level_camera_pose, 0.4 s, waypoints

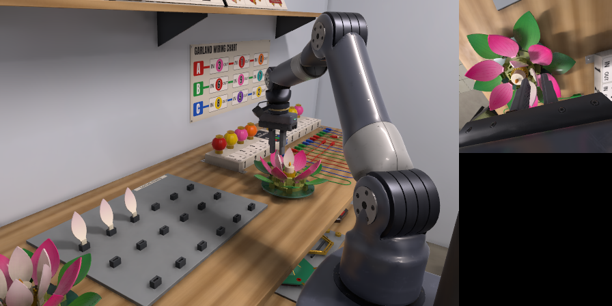R 165 399 1138, 6 100 -2, -83 6 56, 22. Base. Camera 525, 1 34 94, 100 -4 0
R541600535506600498417506556022 B500500500

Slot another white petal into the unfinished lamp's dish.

R524590524505600497417506556022
